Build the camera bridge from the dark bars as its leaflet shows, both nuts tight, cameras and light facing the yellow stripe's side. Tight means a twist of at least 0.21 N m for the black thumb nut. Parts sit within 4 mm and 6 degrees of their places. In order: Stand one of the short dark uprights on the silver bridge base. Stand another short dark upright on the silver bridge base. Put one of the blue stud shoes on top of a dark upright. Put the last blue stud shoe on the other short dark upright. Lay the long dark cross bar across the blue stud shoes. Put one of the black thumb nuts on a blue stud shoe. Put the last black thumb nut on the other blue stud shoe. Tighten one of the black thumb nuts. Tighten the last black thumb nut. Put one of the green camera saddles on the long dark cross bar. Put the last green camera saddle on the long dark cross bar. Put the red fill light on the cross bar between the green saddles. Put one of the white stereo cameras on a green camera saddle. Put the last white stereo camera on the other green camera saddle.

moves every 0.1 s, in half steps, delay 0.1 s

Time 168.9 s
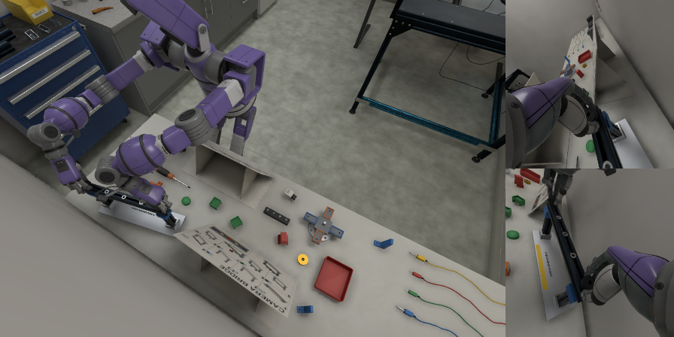C560 R336712358500600501530501404023t514528624i524566625m506567624r490540563e339679452 L410712335500600500408500539023t516471623i524433625m506433625r490460564e455646374

R502500500500596500500r500500497e489508521 L500498502502596500500t501477492i499512496r500500497e579460480
R502500500500598500500t503517494i498490497m500492497r500500497 L502498501502598500500i499513496m500513496r500500497
R501500498498598500500t503516495r500501497 L502500501500596500500t500480494i498511497m500511497r500500497e585474486
R501500498498596500500i499491498m500493498 L502500500500594502500t500483495i498508498m500509497r500500497
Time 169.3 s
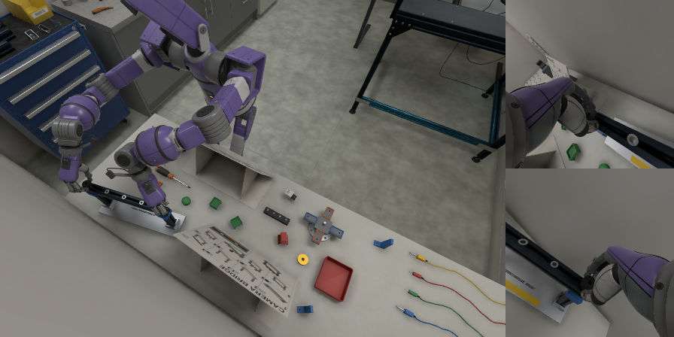C560 R337712358500600501459501409023t515528624i524566625m506566624r490540559e339681453 L410712335501600500457501590022t516471624i524435625m506434625r490460561e472639371

R501500498500596500500r500501498 L502500500502594501500t500486496i499506498m500507497e587492492
R501500498500596500500r500501498 L502500500500594500500t499490498i500505499m500505498r500499498
R501500498500598500500 L502500500500596500500t499493498i500503499m501504499r500499498e581502500
R500500498502596500500t502515496i498492498r500501499 L501500498502594501500t499494498m501503499
